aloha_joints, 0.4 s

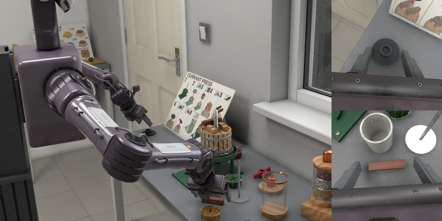R joints 40 72 -67 109 -34 -5 -117, 484 -222 31, 40 46 -79, 75 -66 0, 98. L joints 99 90 -129 116 -30 -42 -53, 466 455 63, 56 32 -76, 50 -87 0, 56. Torso joints 690. Base. Camera -62 -1411 769, 30 90 -32, 94 -34 -5
[1.726, 1.572, -2.259, 2.029, -0.521, -0.736, -0.924, 0.51, 0.700, 1.264, -1.170, 1.900, -0.595, -0.090, -2.050, 0.89, 0.690, 0.000, 0.000, 0.000]

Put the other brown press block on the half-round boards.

[1.726, 1.573, -2.259, 2.029, -0.520, -0.736, -0.925, 0.51, 0.695, 1.244, -1.176, 1.881, -0.585, -0.098, -2.061, 0.55, 0.690, 0.000, 0.000, 0.000]
